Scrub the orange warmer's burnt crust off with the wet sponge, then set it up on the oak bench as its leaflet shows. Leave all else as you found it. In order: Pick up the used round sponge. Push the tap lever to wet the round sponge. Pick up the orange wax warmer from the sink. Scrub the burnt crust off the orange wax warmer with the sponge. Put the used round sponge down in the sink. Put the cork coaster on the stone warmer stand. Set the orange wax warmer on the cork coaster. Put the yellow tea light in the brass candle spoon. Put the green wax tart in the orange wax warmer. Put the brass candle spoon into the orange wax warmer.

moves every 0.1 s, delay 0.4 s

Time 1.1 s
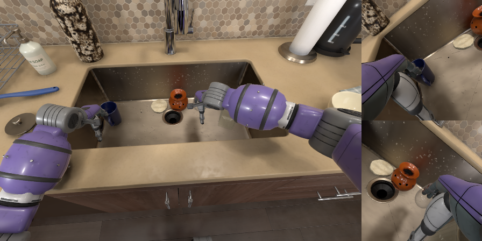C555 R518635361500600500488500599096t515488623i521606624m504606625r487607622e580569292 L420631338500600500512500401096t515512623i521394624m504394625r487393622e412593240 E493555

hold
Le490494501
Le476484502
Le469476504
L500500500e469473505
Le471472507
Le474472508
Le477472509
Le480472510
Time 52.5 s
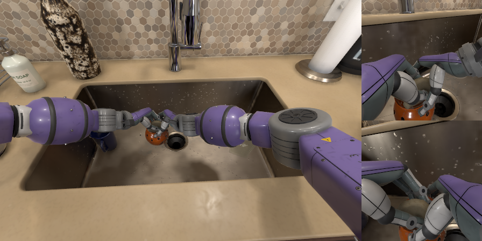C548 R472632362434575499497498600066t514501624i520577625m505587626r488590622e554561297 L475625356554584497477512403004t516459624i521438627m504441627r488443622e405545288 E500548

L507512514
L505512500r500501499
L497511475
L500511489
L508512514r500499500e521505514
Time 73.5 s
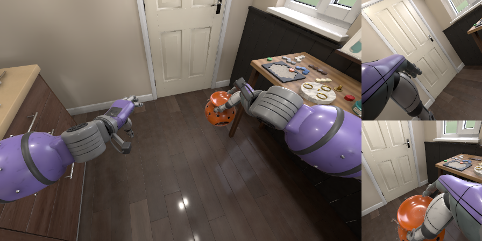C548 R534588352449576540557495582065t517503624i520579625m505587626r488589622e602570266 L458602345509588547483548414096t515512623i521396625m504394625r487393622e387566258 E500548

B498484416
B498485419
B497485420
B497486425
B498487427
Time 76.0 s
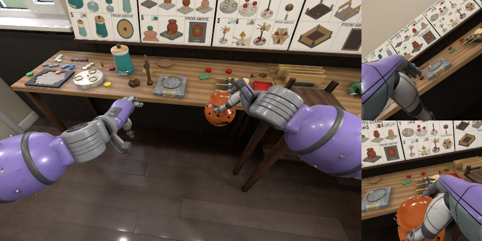C548 R534588352449576540557495582065t517503624i520579625m505587626r488589622e602570266 L458601345509588547483548414096t515512623i521396625m504394625r487393622e386566258 E500548

hold
hold
hold
hold
hold
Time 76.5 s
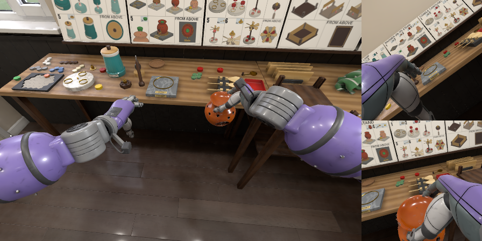C548 R534588352449576540557495582065t517503624i520579625m505587626r488589622e601570266 L458601345509588547483548414096t515512623i521396625m504394625r487393622e386566258 E500548

hold
hold
hold
hold
hold
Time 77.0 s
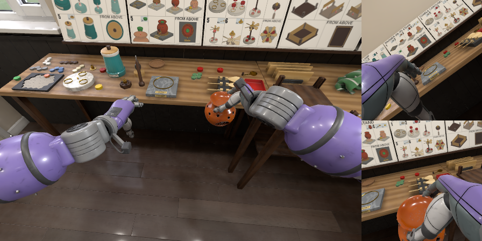C548 R534588352449576540557495582065t517503624i520579625m505587626r488589622e602570266 L458601345509588547483548414096t515512623i521396625m504394625r487393622e387566258 E500548

hold
hold
hold
hold
hold
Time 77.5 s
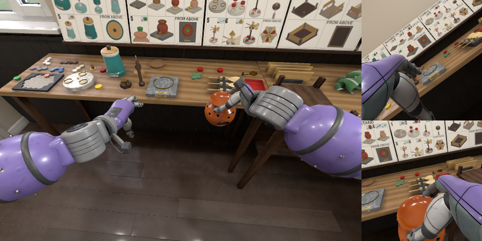C548 R534588352449576540557495582065t517503624i520579625m505587626r488589622e602570266 L458601345509588547483548414096t515512623i521396625m504394625r487393622e387566258 E500548

hold
hold
hold
hold
hold
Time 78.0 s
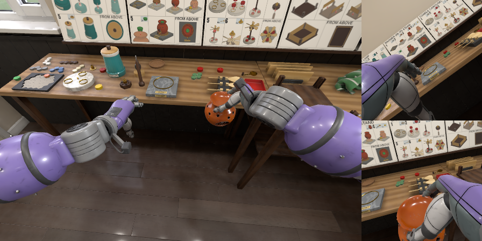C548 R534588352449576540557495582065t517503624i520579625m505587626r488589622e602570266 L458601345509588547483548414096t515512623i521396625m504394625r487393622e387566258 E500548

hold
hold
hold
hold
hold
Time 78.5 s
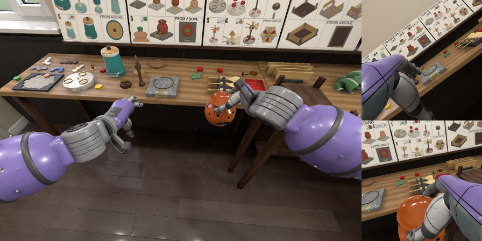C548 R534588352449576540557495582065t517503624i520579625m505587626r488589622e602570266 L458601345509588547483548414096t515512623i521396625m504394625r487393622e387566258 E500548

hold
hold
hold
hold
hold
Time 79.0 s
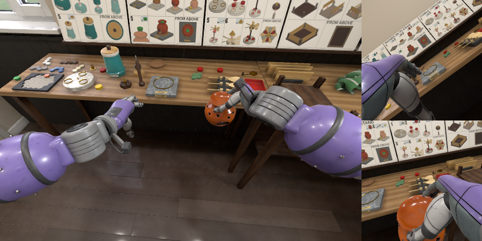C548 R534588352449576540557495582065t517503624i520579625m505587626r488589622e602570266 L458601345509588547483548414096t515512623i521396625m504394625r487393622e387566258 E500548

hold
hold
hold
hold
hold
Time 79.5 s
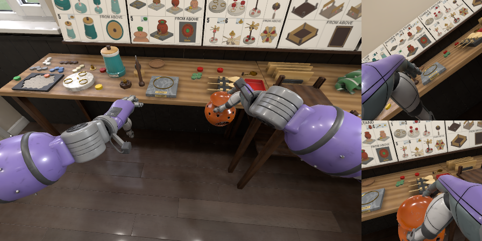C548 R534588352449576540557495582065t517503624i520579625m505587626r488589622e602570266 L458601345509588547483548414096t515512623i521396625m504394625r487393622e387566258 E500548

hold
hold
hold
hold
hold
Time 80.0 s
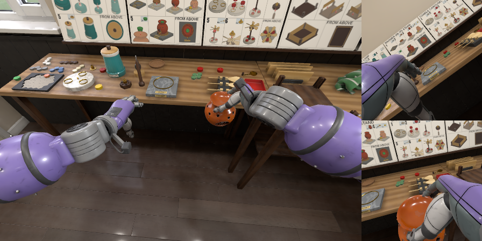C548 R534588352449576540557495582065t517503624i520579625m505587626r488589622e602570266 L458601345509588547483548414096t515512623i521396625m504394625r487393622e387566258 E500548

hold
hold
hold
hold
hold
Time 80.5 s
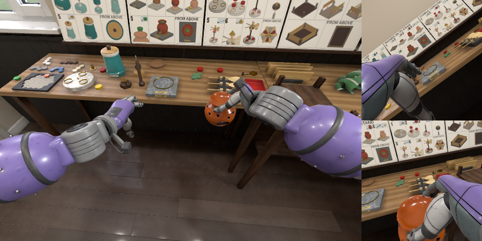C548 R534588352449576540557495582065t517503624i520579625m505587626r488589622e602570266 L458601345509588547483548414096t515512623i521396625m504394625r487393622e387566258 E500548

hold
hold
hold
hold
hold
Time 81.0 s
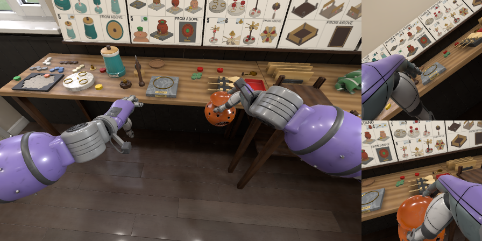C548 R534588352449576540557495582065t517503624i520579625m505587626r488589622e602570266 L458601345509588547483548414096t515512623i521396625m504394625r487393622e387566258 E500548

hold
hold
hold
hold
hold
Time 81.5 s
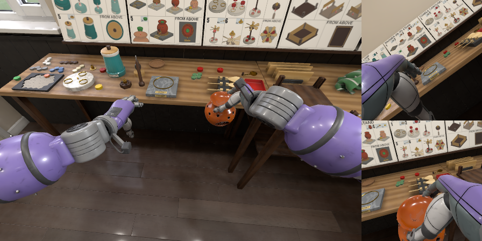C548 R534588352449576540557495582065t517503624i520579625m505587626r488589622e602570266 L458601345509588547483548414096t515512623i521396625m504394625r487393622e387566258 E500548

hold
hold
hold
hold
B501500500
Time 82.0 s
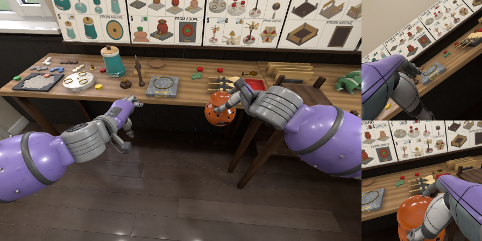C548 R534588352449576540557495582065t517503624i520579625m505587626r488589622e602570266 L458601345509588547483548414096t515512623i521396625m504394625r487393622e387566258 E500548

B507499500
B516497499
B526494498
B536492497
B544491497
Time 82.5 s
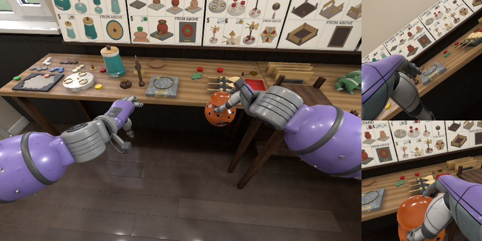C548 R534588352449576540557495582065t517503624i520579625m505587626r488589622e602570267 L458601345509588547483548414096t515512623i521396625m504394625r487393622e387566259 E500548

B551490496
B559488495
B563487495
B566486495
B568485495
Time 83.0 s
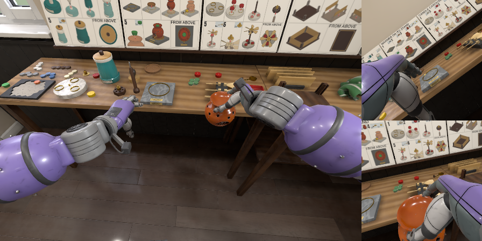C548 R534588352449576540557495582065t517503624i520579625m505587626r488589622e602570267 L458601345509588547483548414096t515512623i521396625m504394625r487393622e387566259 E500548

B570485495
B569486495
B568486495
B564487495
B559488496
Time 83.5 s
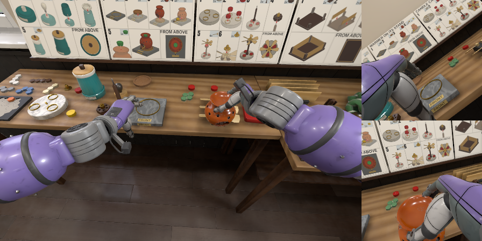C548 R534588352449576540557495582065t517503624i520579625m505587626r488589622e601570263 L458601345509588547483548414096t515512623i521396625m504394625r487393622e386566255 E500548

B553489496
B545490496
B538492497
B528494498
B519496499
